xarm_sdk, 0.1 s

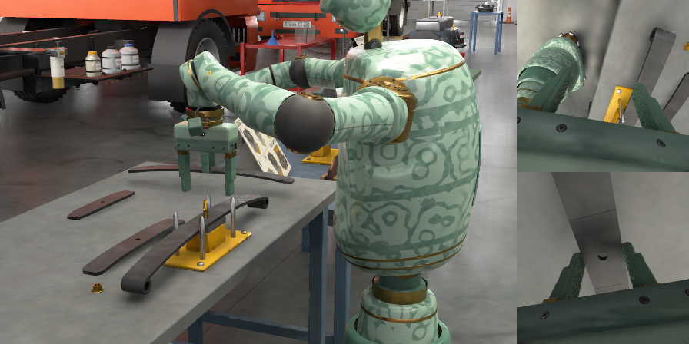R 504 -514 68, -1 0 -100, -23 -97 0, 50. L 408 290 228, -2 0 -100, 95 -31 -1, 79. Base. Camera 234 1692 619, 5 -97 -25, -100 -6 0
right.set_servo_cartesian([504.1, -514.3, 67.7, 179.9, 0.3, -13.3])
right.set_gripper_position(384)
left.set_servo_cartesian([408.3, 290.0, 228.2, -179.2, 0.6, 71.9])
left.set_gripper_position(612)
base.move(0.0, 0.0, 0.0)

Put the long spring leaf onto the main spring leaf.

right.set_servo_cartesian([495.6, -470.8, 105.6, 180.0, -0.2, -6.8])
right.set_gripper_position(304)
left.set_servo_cartesian([406.9, 291.7, 227.9, -179.3, 0.6, 71.9])
base.move(-0.1, 0.1, 0.0)
